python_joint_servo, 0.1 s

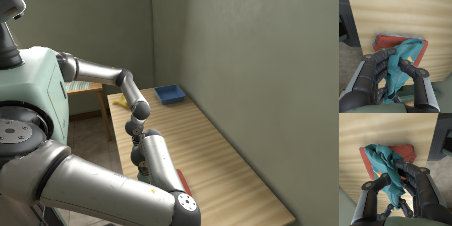R joints 63 29 -94 119 -81 -39 -3, 382 -76 156, 18 7 -98, -98 2 -18, 5, tips 0 -8 143, 23 7 145, 0 14 147, -23 6 145. L joints 63 26 -93 116 -82 -39 -3, 392 59 155, 18 -7 -98, 98 1 18, 4, tips 0 9 144, 23 -7 145, 0 -12 147, -23 -8 146. Torso joints 916. Base. Camera 268 -572 897, 28 77 -57, 94 -34 0
right.servo_j([1.102, 0.514, -1.639, 2.074, -1.413, -0.679, -0.056])
right.gripper.move(0.005)
right.move_thumb(0.000, -0.008, 0.143)
right.move_index(0.023, 0.007, 0.145)
right.move_middle(0.000, 0.014, 0.147)
right.move_ring(-0.023, 0.006, 0.145)
left.servo_j([1.094, 0.462, -1.617, 2.019, -1.431, -0.677, -0.059])
left.gripper.move(0.004)
left.move_thumb(0.000, 0.009, 0.144)
left.move_index(0.023, -0.007, 0.145)
left.move_middle(0.000, -0.012, 0.147)
left.move_ring(-0.023, -0.008, 0.146)
torso.move(0.916)
base.move(0.000, 0.000, 0.000)

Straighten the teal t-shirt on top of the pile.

right.servo_j([1.118, 0.513, -1.650, 2.073, -1.405, -0.669, -0.054])
right.gripper.move(0.000)
right.move_thumb(0.000, 0.004, 0.137)
right.move_index(0.023, 0.002, 0.143)
right.move_middle(0.000, 0.002, 0.143)
right.move_ring(-0.023, 0.003, 0.143)
left.servo_j([1.108, 0.463, -1.626, 2.018, -1.423, -0.666, -0.058])
left.gripper.move(0.000)
left.move_thumb(0.000, 0.005, 0.142)
left.move_index(0.023, -0.006, 0.145)
left.move_middle(0.000, -0.006, 0.145)
left.move_ring(-0.023, -0.005, 0.145)
